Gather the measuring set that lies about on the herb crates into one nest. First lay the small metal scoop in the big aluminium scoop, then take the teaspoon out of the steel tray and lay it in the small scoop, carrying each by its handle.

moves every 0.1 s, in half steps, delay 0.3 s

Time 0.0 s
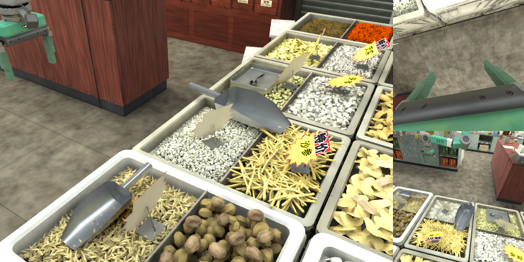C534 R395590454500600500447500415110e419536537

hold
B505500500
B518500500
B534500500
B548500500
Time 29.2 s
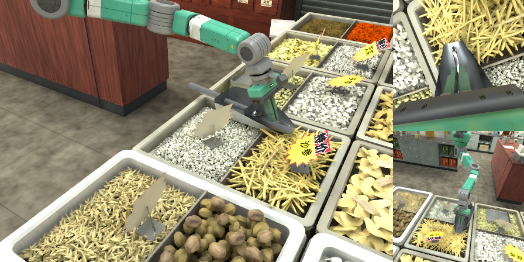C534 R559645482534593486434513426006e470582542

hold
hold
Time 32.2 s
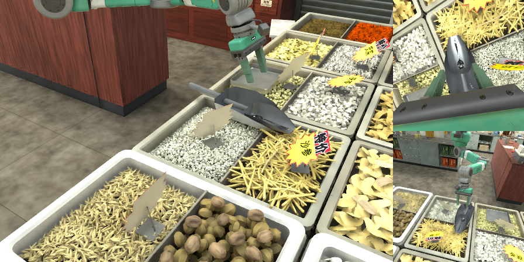C534 R544611488534593486434513426060e469567563

hold
hold
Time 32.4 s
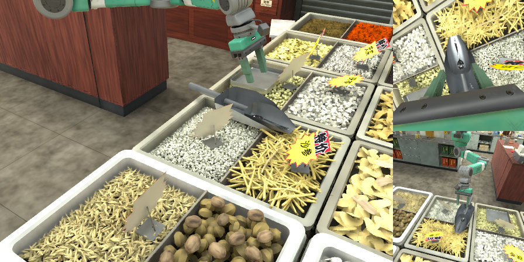C534 R544611488534593486434513426060e469567563

done
